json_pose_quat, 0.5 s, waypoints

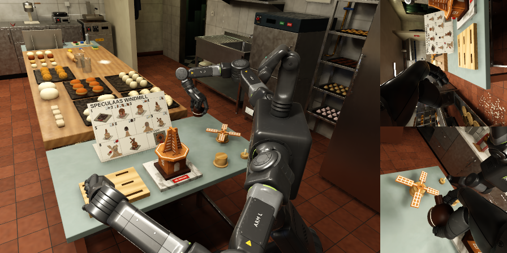R 358 -445 191, 0 -1 -100, -96 29 0, 52, tips 15 10 125, 24 77 125, 7 77 126, -10 43 56, -22 42 51. L 516 360 235, 73 -3 -68, -5 99 -9, 23, tips 15 -28 124, 24 -65 125, 6 -66 126, -10 -40 66, -21 -39 59. Base. Camera 116 848 812, 19 -86 -48, -97 -24 4
{"right": {"position": [0.358, -0.445, 0.191], "rotation": [0.001, 0.597, -0.802, 0.003], "gripper": 0.052, "thumb": [0.015, 0.010, 0.125], "index": [0.024, 0.077, 0.125], "middle": [0.007, 0.077, 0.126], "ring": [-0.010, 0.043, 0.056], "little": [-0.022, 0.042, 0.051]}, "left": {"position": [0.516, 0.360, 0.235], "rotation": [0.397, -0.040, 0.916, -0.031], "gripper": 0.023, "thumb": [0.015, -0.028, 0.124], "index": [0.024, -0.065, 0.125], "middle": [0.006, -0.066, 0.126], "ring": [-0.010, -0.040, 0.066], "little": [-0.021, -0.039, 0.059]}, "base": [0.000, 0.000, 0.000]}

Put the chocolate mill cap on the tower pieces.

{"right": {"position": [0.369, -0.309, 0.245], "rotation": [0.000, 0.326, -0.946, 0.001], "gripper": 0.038, "thumb": [0.015, 0.024, 0.124], "index": [0.024, 0.070, 0.124], "middle": [0.006, 0.070, 0.124], "little": [-0.021, 0.042, 0.051]}, "left": {"rotation": [0.398, -0.040, 0.916, -0.031], "little": [-0.021, -0.040, 0.059]}}
